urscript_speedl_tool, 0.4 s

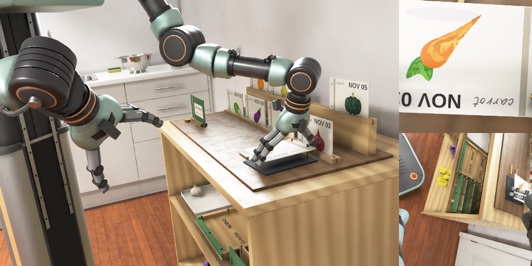R -148 202 619, 22 70 68, 62 -64 45, 126, tips 0 -75 146, 12 74 147, -12 74 147. L 194 351 921, -15 93 33, 92 1 39, 126, tips 0 89 136, 12 -86 138, -12 -88 137. Base. Camera 390, -3 28 96, 100 10 0

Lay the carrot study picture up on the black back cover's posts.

speedl(in_tool([0.000, 0.000, 0.000, 0.00, 0.00, 0.00]), a=5) # right
rq_move(0) # right
set_thumb([0.000, 0.000, 0.000]) # right
set_index([0.000, 0.000, 0.000]) # right
set_middle([0.000, 0.000, 0.000]) # right
speedl(in_tool([-0.004, 0.001, 0.012, 0.00, 0.00, 0.00]), a=5) # left
rq_move(0) # left
set_thumb([0.000, 0.000, 0.000]) # left
set_index([0.000, 0.000, 0.000]) # left
set_middle([0.000, 0.000, 0.000]) # left
set_base([0.000, 0.000, 0.000])
